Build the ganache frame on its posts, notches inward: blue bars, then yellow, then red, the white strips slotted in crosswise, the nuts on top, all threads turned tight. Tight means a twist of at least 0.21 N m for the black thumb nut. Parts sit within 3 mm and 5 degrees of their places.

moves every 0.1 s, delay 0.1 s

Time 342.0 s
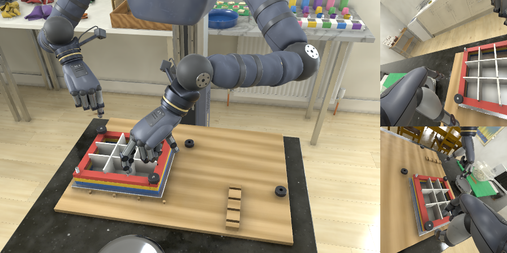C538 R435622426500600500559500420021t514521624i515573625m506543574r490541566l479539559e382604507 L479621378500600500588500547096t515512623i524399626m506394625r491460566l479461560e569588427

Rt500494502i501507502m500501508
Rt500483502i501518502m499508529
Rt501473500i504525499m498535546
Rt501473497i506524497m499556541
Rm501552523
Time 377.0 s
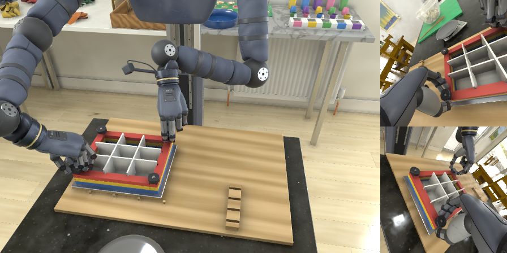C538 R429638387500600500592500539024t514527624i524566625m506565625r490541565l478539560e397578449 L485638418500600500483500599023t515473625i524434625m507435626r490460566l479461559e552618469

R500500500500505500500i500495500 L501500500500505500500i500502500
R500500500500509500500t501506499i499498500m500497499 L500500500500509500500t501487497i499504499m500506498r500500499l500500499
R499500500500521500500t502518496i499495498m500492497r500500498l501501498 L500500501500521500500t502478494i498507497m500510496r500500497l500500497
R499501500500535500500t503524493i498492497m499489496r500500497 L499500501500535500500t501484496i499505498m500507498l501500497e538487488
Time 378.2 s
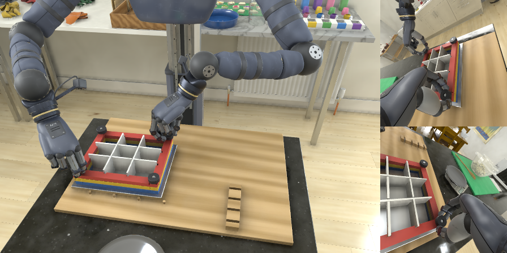C538 R429638387500600500546500411019t513530624i524564625m506563625r490541559l479540553e378592478 L485638418501600499598499522019t515471625i524437625m506437625r491460558l479460553e582594448

R500498500500552500500 L496500501501552501500
R500498499500555500500 L496500501501555500500r499499499l500499499
R500498499500556500500r500501499l500501499 L495500502500557500500
R499498499500556500500 L495500502500557500500t499470488m500510495r499499499l500499499
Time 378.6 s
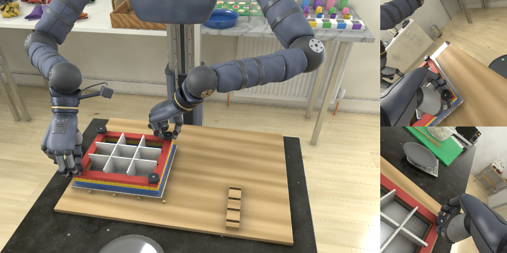C538 R429638387501600500472500404019t514530624i524564625m506564625r490541557l479540552e392602476 L485638418501600499585499448018t518472625i523437625m505438625r490459557l479459552e571588436

R499498499500554501500 L495500502501554500500
R499497500501546501500r500501499 L494499502501547500500
R499497500501534501500 L494499503501535500500t497471489m500509496r500498499
R499497500501518501500 L494499503501519500500
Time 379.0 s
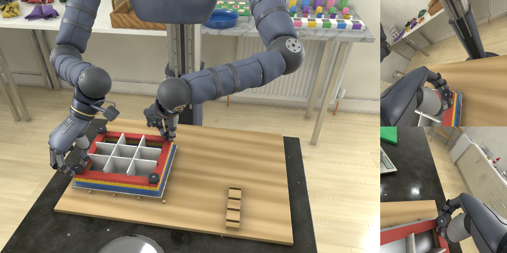C538 R429638387501600500416500446019t513529624i523564625m506563625r490542556l478541551e409606468 L485638418500600500530500405018t519471624i524436625m506438624r490458556l478458551e556584429

hold
R499497500500501500500 Lt495471489i498513496
hold
hold
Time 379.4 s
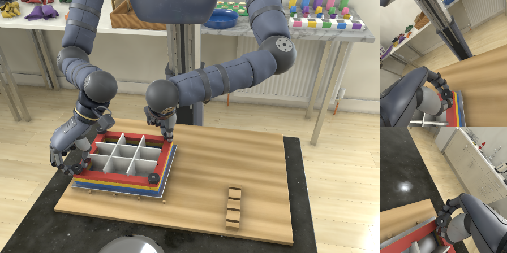C538 R429638387500600500411500455019t513529624i523563625m506563625r490543556l478541551e411606468 L485638418500600500520500402018t518471625i524436625m506438624r490457556l478458551e554584429

R499497500500498500500t504518495i499492497m500492497 L494499503500498500500t496481494i499509498m500507498
R499497500500494500500t501504499i500498499m500498499 L494500503500494500500t499495499i500502499m500502499
R499498500500480500500t500499500i500501500m500501500e479497507 L495500503500481500500t500501500i500499500m500499500
R499498500500466500500t500498500i500502500m500502500 L496500503500466500500t500502500i499497500m500497500
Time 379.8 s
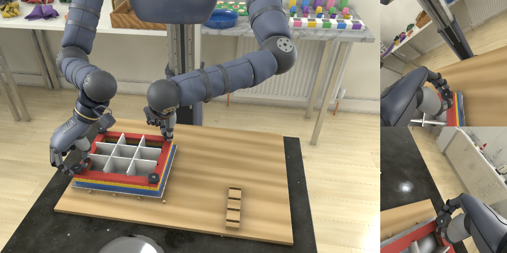C538 R429638387500600500414500448021t513528624i524564625m506564625r490543556l478541551e407606469 L484638418499600500527500404020t519473625i525436625m506438625r490457556l478458551e557585430

R499499501500454500500t500498499i500504500m500503499 L498500502500454499500t499502499i499496500m500495500
R499501502501446500500t500499499m500503500 L500501502500446499500t500501499m500495500
R499502502501443500500e451481519 L502501502500442500500i500499500m500497500
R500501502500443500500t500499500 L503500502500442500500
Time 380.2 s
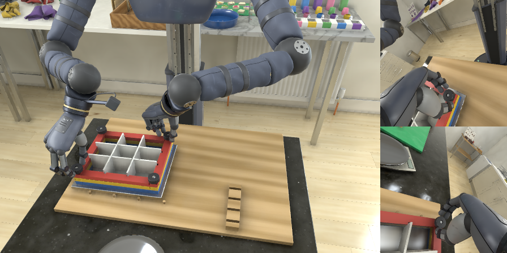C538 R428638387500600500467500406028t514524624i524568625m506567625r490543556l478541551e389601477 L483638418500600499582499443030t517478625i524432625m506433625r490457556l478458551e574589439

R500501501500446499500m500501500r500499502l500499502 L501500502501446500500e528515530
R500502501500450499500t501500501i500501500r500497503l500499504 L500500501500450501500e515523532
R499502501500453499500r500498506l500499503e480474492 L500501500500452500500
R498501501500455499500m500501500r500499504l501499505 L501500500500454500500
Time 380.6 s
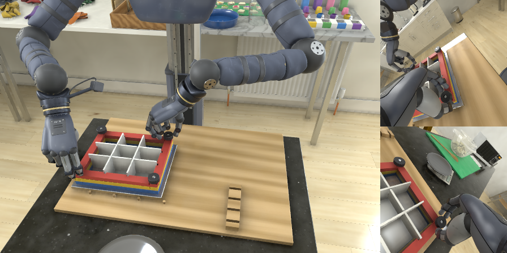C538 R429638387499600500542500409029t514524624i524569625m506568625r490541558l478540554e377590476 L484638418500600500599500517029t519477624i524432625m506433625r490457556l478458551e582597451

R498500500500456499500r500500503 L501500500500455500500t499500500i500499500r500502502l500501502
R499501500500455500500r500500502l501499504 L501501500499454500500t498499500m500499500r500501504l500501503e478531528
R500501500500453500500r500500502l500500502 L501500499499452499500t497499500r500502507l501503504
R500501500500450500500r500500502 L501500499500448499500l501502505
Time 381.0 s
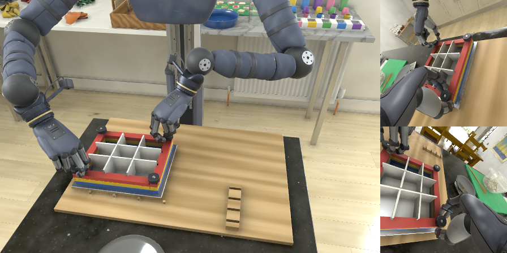C538 R428638387499600500589501454029t514524624i524569625m506569625r490540563l479539558e380585467 L485638418499600500567500574029t517476624i524431625m506432625r490458558l478459553e574609462

R500501500500447500500r500500502l500500501 L501500499500445499500m500499501r500500504l500500503
R500500500500450500500r500500502 L501500500500448499500r500500502l500500503
R500500500500458500500 L501500501500457499500r500500502e458511507
R500500500500472500500 L501500501500471499500l501501502
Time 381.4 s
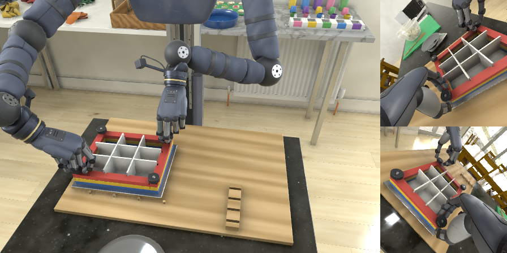C538 R428638387500600500597500524029t514524625i524569625m506569625r490540565l479539560e394579452 L485638418499600501500499600030t516476624i524431625m506431626r490459564l478461557e555618469

L501500501r500500502
R500500501501497501500 L501501501500497499500r500501501
L500500501r500501501l500500501
hold
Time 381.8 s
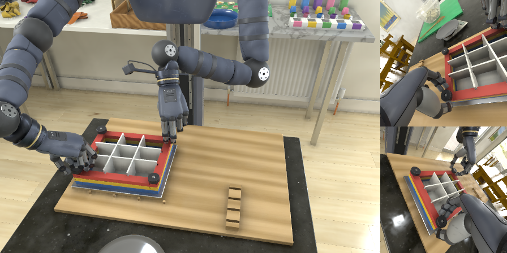C538 R429638387500600500591500541029t514524625i524569625m506569625r490540566l479539560e398578449 L485638418500600500482500598029t516476624i524431625m506431626r490459566l479461559e552618469

hold
hold
R500500500499501500500t501506500i500496500m500496500 Lt499495500i500505500m500506500
R500500500499502500500 L500500500500501500500
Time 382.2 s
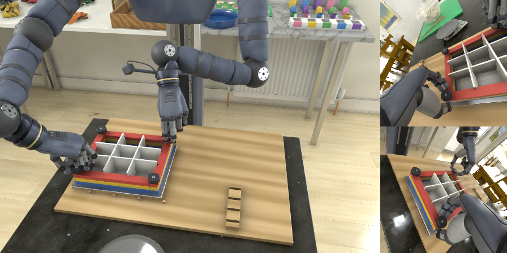C538 R429638387500600500591500541028t515525625i524568625m506568625r490540566l479539560e397578449 L485638418500600500482500598028t515475624i524432625m506432626r490460566l478461560e552618469

R500500500500503500500i500496500m500495500 L500500501500503500500i500505500m500506500
R501500500500503500500t500500499i500496500m500495500 L500500500500503500500t500501500i500505500m500506500
R501500500500505500500t500499500i500495500m501500500 L500500500500505500500t500495499i500503499m500504498
R500500500500509500500t501506499i499499500m500498499 L500500500500509500500t501484495i499507497m500508496r500499498l501499498
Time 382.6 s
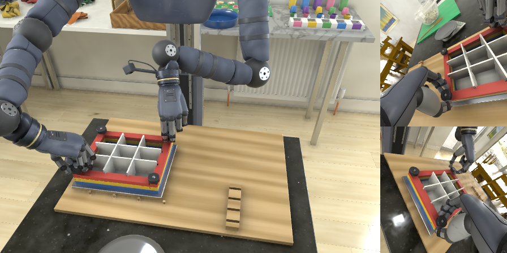C538 R429638387500600500593500536023t514526625i524564626m506564626r490540566l479539560e396579451 L485638418500600500487500599022t515474625i524437626m506437626r490460566l478461560e553618469

R499500500500521500500t502518495i499495498m500494497r500500498l500500498 L499500501500521500500t502472491i498511496m500511494r500500497e525493493
R499500500500534500500t503524493i498493497m499491496r500500497l501500497 L499500501500535500500t502471489i498513496m500513494l501499497
R500499500500546500500t502521493i499491497 L499499501500546501500r500500497
R500499500500552500500m500491496r500500497l501501497e464512540 L499499501500552501500r500500497l500500498
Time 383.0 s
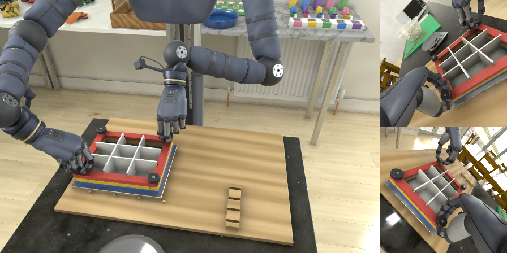C538 R428639387499600500600501491019t515530624i524564625m506564625r490540563l479539557e386584461 L485638418501600500533500594019t515471624i524437625m506437625r490460563l479460557e567613464

R500498501499553499500t502519494m500491497r500500497 L498500501500553501500m499514494r500500497l500500498
R501498501499551499500l500500498e484516534 L498500501501552501500t504473490r500500497l500500498
R500498500500549499500t503522493i498489497m500489496r500500497l500500498e496521528 L498499501501550501500
R500498499500548499500t503524491i497488496m500487495l500500498 L498499501500548501500r500499497l500499498
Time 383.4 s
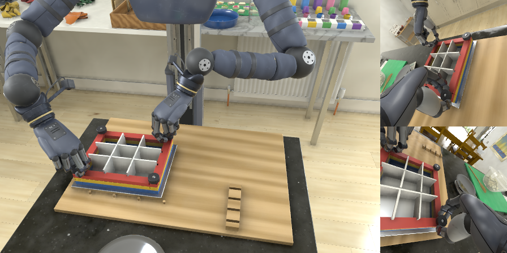C538 R428638387500600501566501425019t514530624i525564625m506565625r490540560l479540554e378590475 L485638418501600500589499545019t515472624i524438625m506438625r490460560l479460554e582599453

R500498499500548500500t504527490i497487496m500486494r500501497l500501498 L497500502500548501500
R500497500500550500500l500501498 L497500502501551500500e491475469
R499497499499553500500 L497500502501553500500m500512495r500499498l500499498
R499497499499555500500i498486495r499501499l500501498 L496500502501555500500
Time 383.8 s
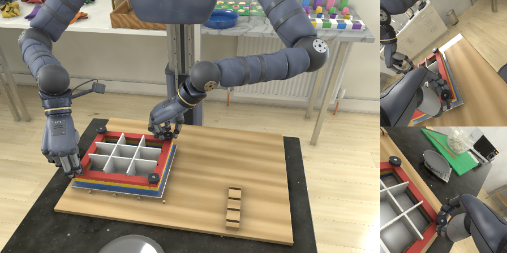C538 R429638387500600500500500400019t515530624i524564625m507564625r491541557l478541552e384598479 L485638418501600499597499474019t516472624i524438625m506438625r490459557l478459552e579589441

R499497499500556500500 L496500503501557500500
R499497499500557500500 L495500503501557500500t501472490r499499499
R499496499500554500500r500502499 L495500503501554500500
R499496499501545501500 L495499503501546500500e460486481
